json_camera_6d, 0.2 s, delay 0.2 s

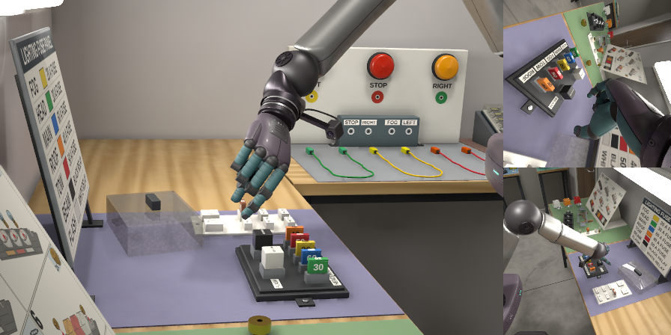R -12 52 1036, -57 82 8, 19 23 -95, 46, tips 15 5 124, 15 89 125, 6 43 74, -10 40 66, -22 39 60. Camera 1231, 3 -97 -23
{"arm": {"position": [-0.012, 0.052, 1.036], "rotation": [0.801, 0.524, 0.290, 0.194, 0.231, -0.953], "gripper": 0.046, "thumb": [0.015, 0.005, 0.124], "index": [0.015, 0.089, 0.125], "middle": [0.006, 0.043, 0.074], "ring": [-0.010, 0.040, 0.066], "little": [-0.022, 0.039, 0.060]}}

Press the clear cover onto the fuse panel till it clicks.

{"arm": {"position": [-0.108, 0.034, 1.098], "rotation": [0.688, 0.625, 0.369, 0.306, 0.212, -0.928], "gripper": 0.033, "thumb": [0.015, 0.011, 0.124], "index": [0.015, 0.085, 0.125], "middle": [0.006, 0.043, 0.075], "ring": [-0.010, 0.040, 0.067], "little": [-0.021, 0.039, 0.060]}}
